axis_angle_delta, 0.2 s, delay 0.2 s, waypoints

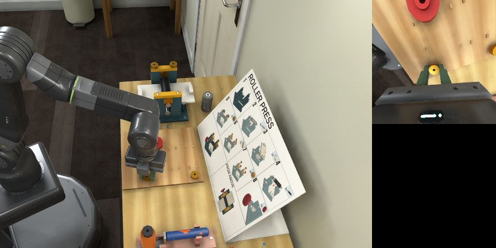R 414 -341 25, 0 0 -100, 75 -66 0, 25. Base. Camera 198 -833 937, 37 52 -77, 85 -52 5

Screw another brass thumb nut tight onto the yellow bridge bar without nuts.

position: 0.1 0.0 1.8; rotation: -0.80 -0.60 -0.04 0.1; gripper: 0.0
base: 0.0 0.0 0.0
